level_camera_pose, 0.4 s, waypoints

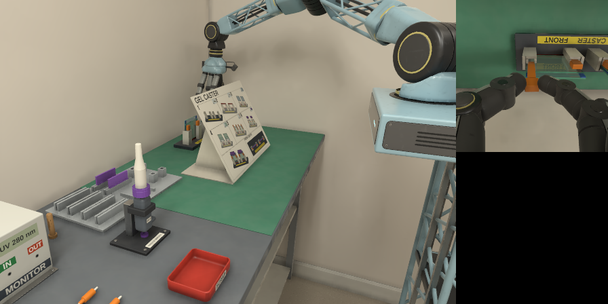R -55 295 1532, -3 100 1, -42 0 -91, 13, tips 0 -19 175, 30 107 171, 0 17 178, -30 95 176. Base. Camera 468, 1 34 94, 100 -3 0
R486574633497600501458500409013t500500500i500500500m500500500r500500500 B500500500

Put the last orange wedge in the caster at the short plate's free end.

R486577633497600500457499409000t500507498i500502499m500489496r500501499
